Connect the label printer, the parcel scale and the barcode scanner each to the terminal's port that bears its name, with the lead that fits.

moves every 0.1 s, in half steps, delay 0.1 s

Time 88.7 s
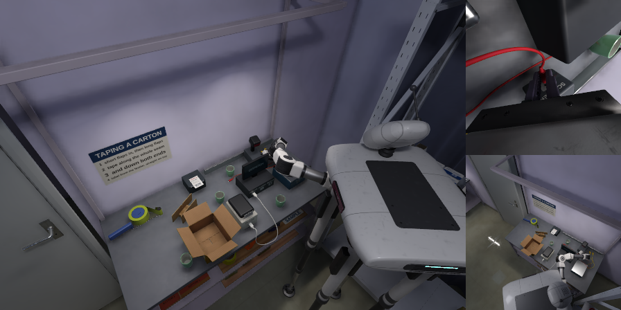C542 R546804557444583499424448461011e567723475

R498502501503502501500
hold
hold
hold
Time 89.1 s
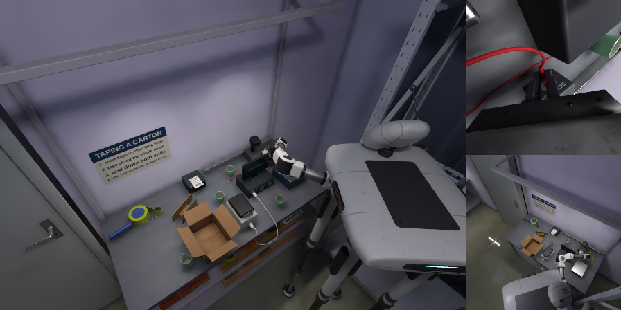C542 R546804557444583500423449461011e567723474

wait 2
R497500502501502502500
R497502502
R497504502
R498506504
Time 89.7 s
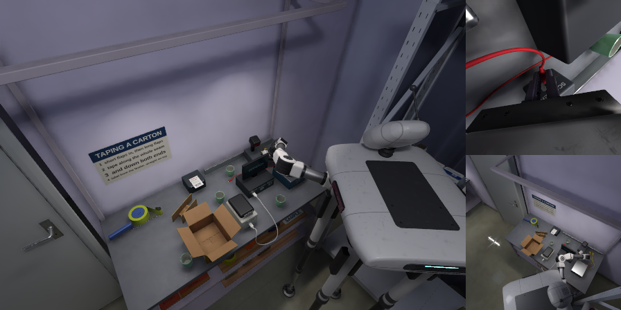C542 R546804557444583500424448461011e567723474

hold
R497508502
hold
R498508504
hold
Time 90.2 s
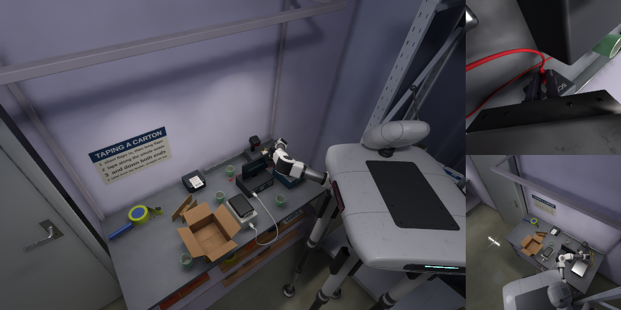C542 R546805557444583500424448461011e567723474

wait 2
R498502504
R498500504
R498498504
R498496504
R498494504
hold
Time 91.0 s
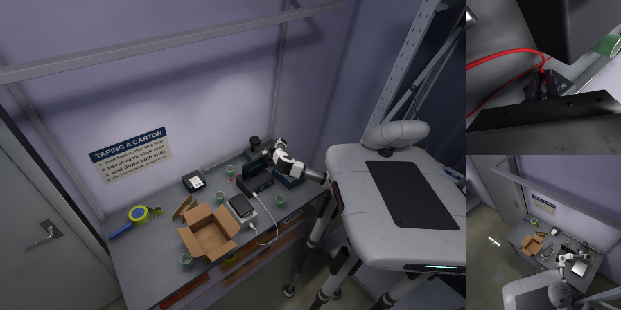C542 R546805557444583500423449462011e567723474

R498492504
R498492504
R498492504
R498494504
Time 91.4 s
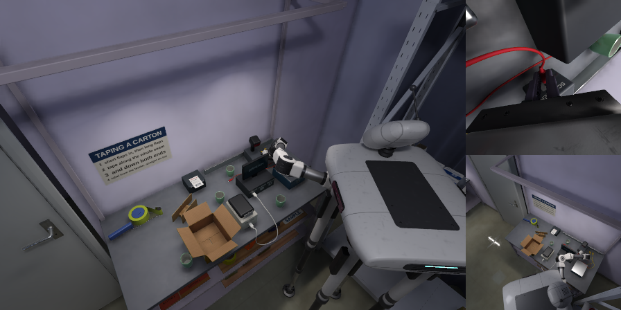C542 R546804557444583500423448462011e567723474

R498494501
hold
R497496502
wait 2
R497502502
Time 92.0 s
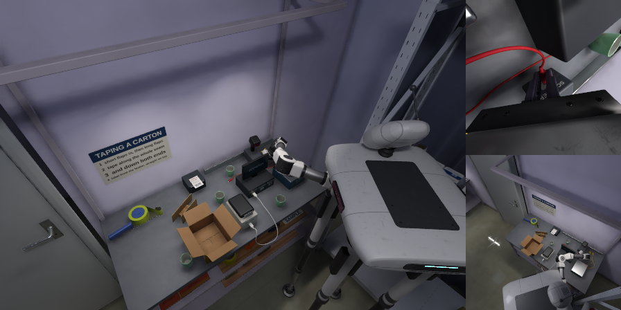C542 R546803557444583500423449462011e567722474

R497506502
hold
hold
hold
R496500505
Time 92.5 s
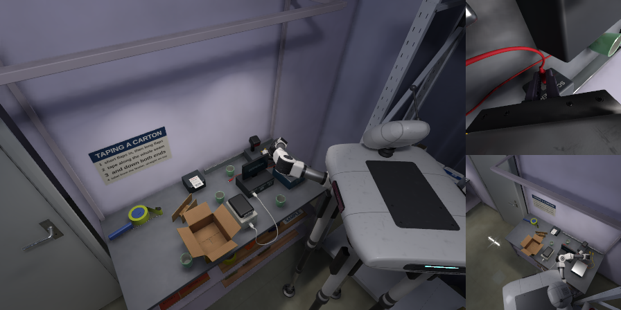C542 R546804557444583501423448462011e567723474

R495496508
R493496511
R490496511
R491496513
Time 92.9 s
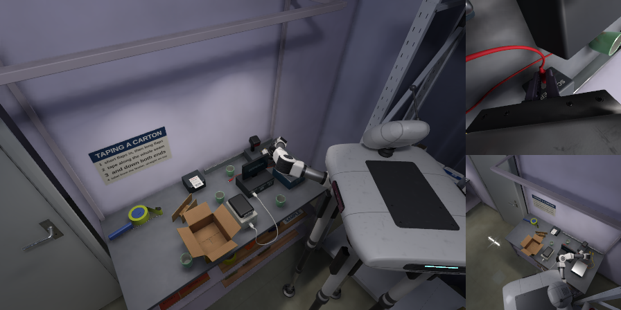C542 R546804558445583500423449462011e568723475

R490498514504500502500
R490498514
R488496515
R498502501500500500500
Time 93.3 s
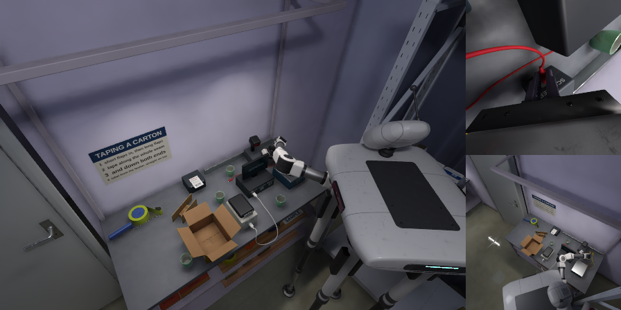C542 R545804559445583499423449462011e568723476

R498500501501500502500
hold
hold
hold
hold
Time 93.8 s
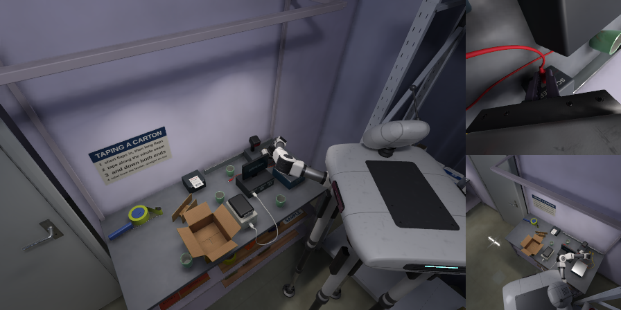C542 R545804559445583500423449462011e568723476

R498496497504500502500
R498496494
hold
R498496494498500501500
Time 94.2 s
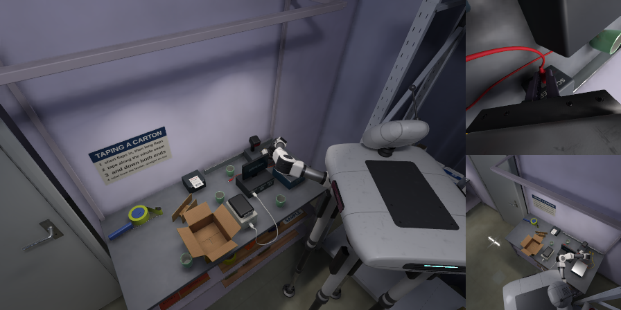C542 R545804559444583502423449461011e567723475

hold
hold
R500498500500500500500
hold
hold
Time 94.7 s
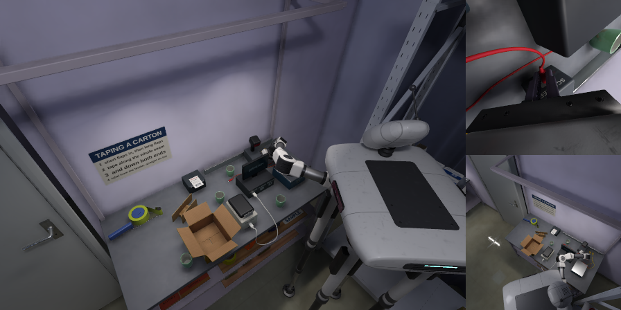C542 R545804559444583502423449462011e567723475

hold
R499498498500500500516
hold
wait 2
R502500499
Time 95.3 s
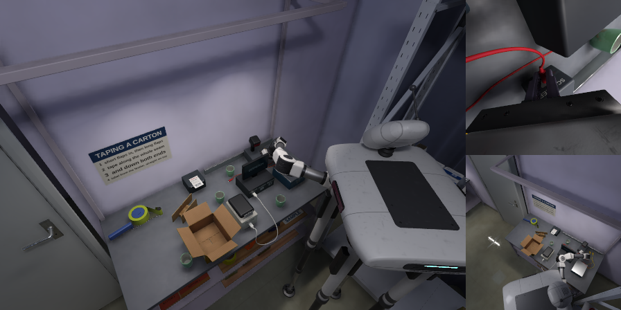C542 R545803559444583502423449462025e567723475

hold
hold
R509486499500498500500
R521470499500496500500
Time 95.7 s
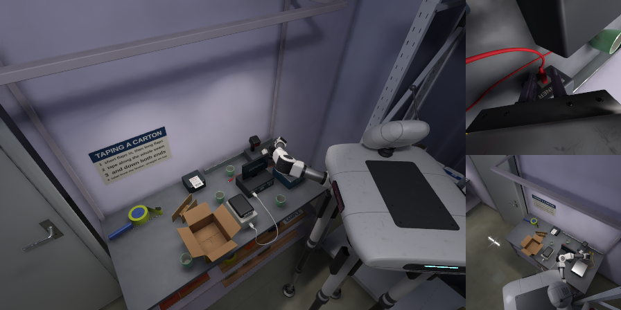C542 R546802558444583501423449461027e567722475

R544458503503488501500
R571456507509478499500
R581466531514466500500
R580478559517458501493
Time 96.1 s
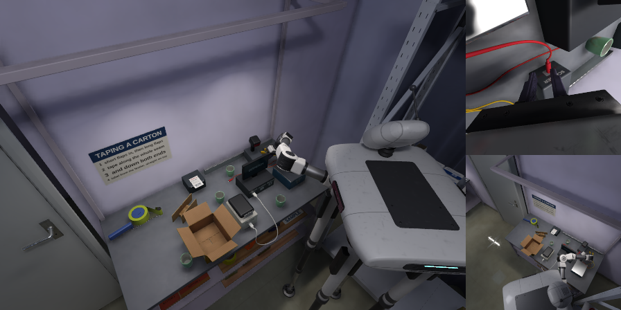C542 R559794561444583498430452447027e570718480

R562494584517456501500
R539502599517460504500
R518510607515466505500
R503514609513470506500
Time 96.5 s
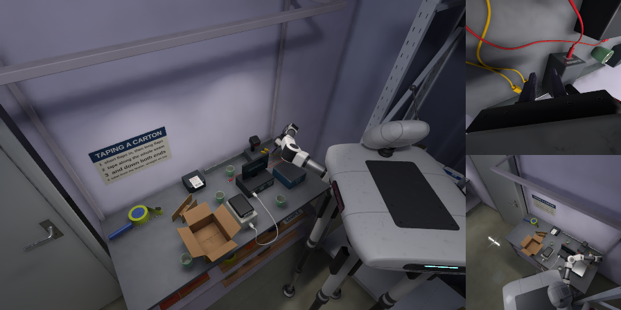C542 R568794582445583490451458423027e582724502

R494518603512474504500
R490518594510480505500
R489514573508486505500
R492508550505492504500
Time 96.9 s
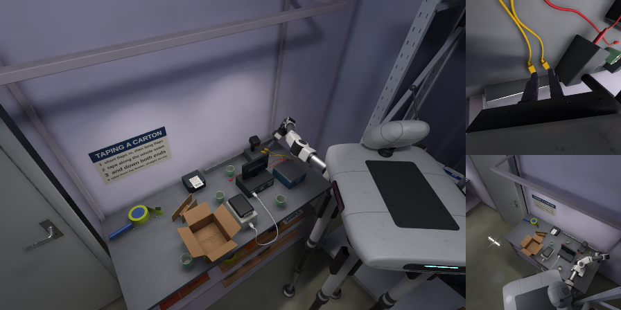C542 R567798601445582486466462414020e601734521

R493504526
R496502509501500502500
R497500502
hold
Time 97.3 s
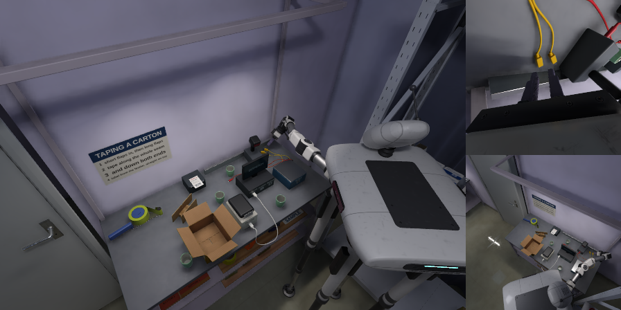C542 R566798605444582485468463413020e606737524

hold
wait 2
R496516500500510500500
R494532502500518500500
R496536500500512500500
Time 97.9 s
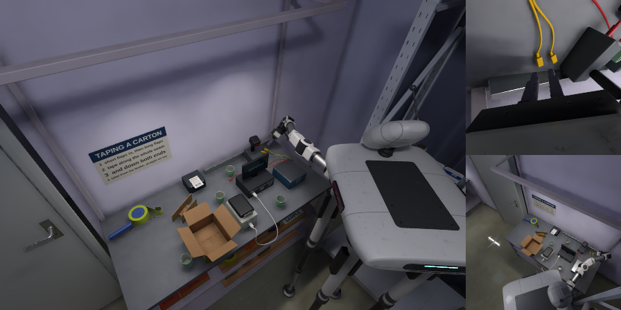C542 R566801605443582488464463414020e603737523

R498530501500504500500
R501524502
R500518500
R498508497
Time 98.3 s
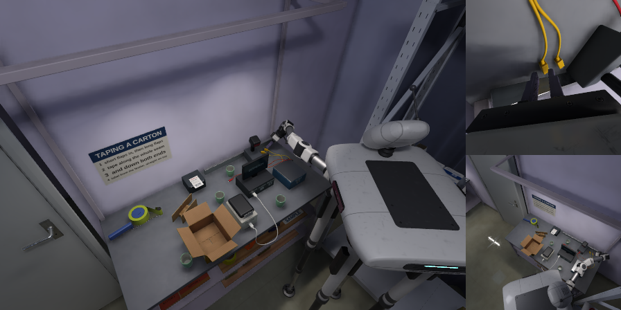C542 R565807605443582490461463416020e603740523

R497502492
R495500489
R495500489
R495502492502500499500
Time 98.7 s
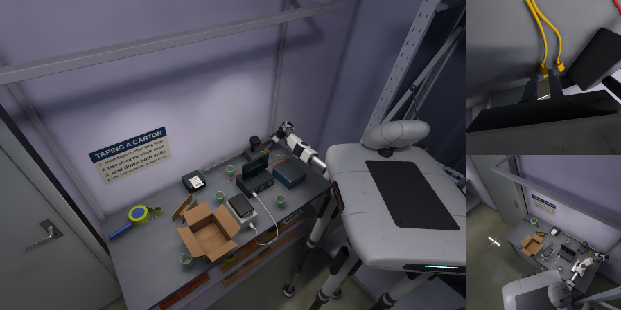C542 R565807603443582490461463416020e600739521

R496504493506500498500
R497506495515500493500
R497506495523500488496e442494454
R496506493533502484500
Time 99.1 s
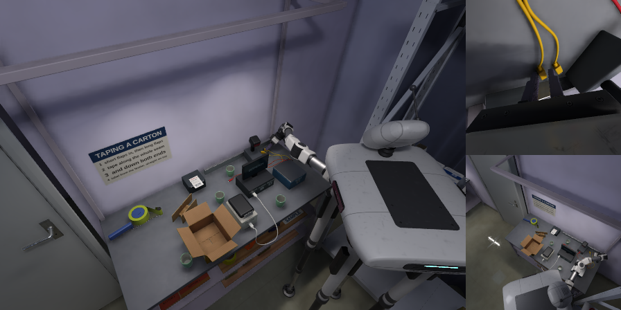C542 R564808602446584497460471413020e593738515

R496506493534502483500
R498502497526500486500
R499500498516500492500
R500502500507500496500
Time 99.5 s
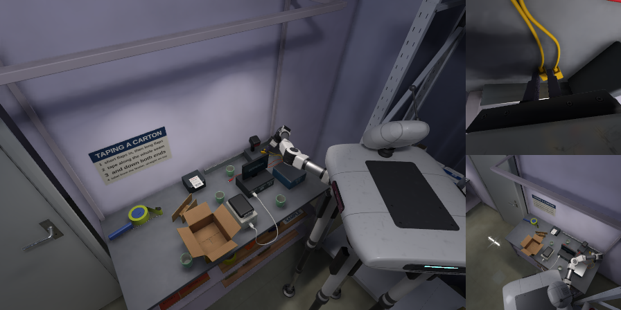C542 R563808601455588516458495409016e582737504

hold
hold
hold
hold
hold
